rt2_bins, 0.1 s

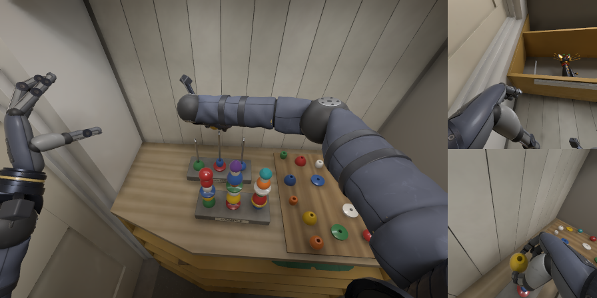R 683 -131 251, 46 8 -88, 16 -99 0, 24, tips 16 20 124, 16 71 126, 7 45 62, -10 43 56, -22 42 51. L 517 183 494, 72 -69 -3, -41 -39 -82, 96, tips 15 12 123, 21 -106 124, 4 -106 125, -13 -107 122, -28 -104 102. Camera 127 -20 727, 66 -17 -73, -25 -97 0

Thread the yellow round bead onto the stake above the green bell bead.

0 126 143 126 128 128 128 232 128 128 128 128 128 128 128 128 128 128 128 128 128 128 128 128 128 128 128 128 128 0 128 128 128 128 128 128 128 128 128 128 128 128 128 128 128
